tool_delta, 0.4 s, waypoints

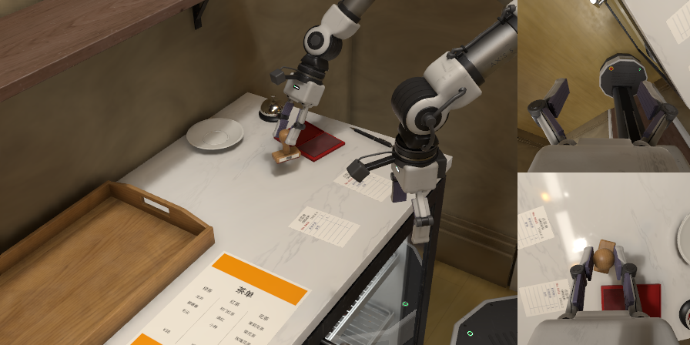R 13 778 1224, -42 84 -34, -64 0 77, 29. L 207 700 817, 0 100 0, -14 0 99, 96. Camera 886, -4 58 81, 100 6 0

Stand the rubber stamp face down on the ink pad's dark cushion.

R412518449513499479490 L500500500500500500500
